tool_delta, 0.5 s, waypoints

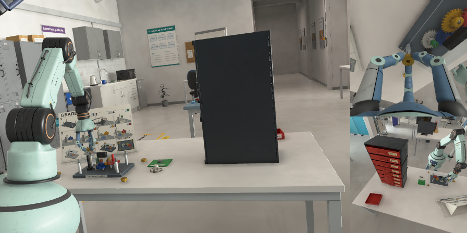R -474 364 1568, 1 100 0, -13 0 -99, 21, tips 0 -19 146, 16 9 146, -17 9 146. Base. Camera 472, -2 16 99, 99 12 0

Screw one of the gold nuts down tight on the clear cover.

R501500505500499500485t500509496i489493494m511493494 B500500500
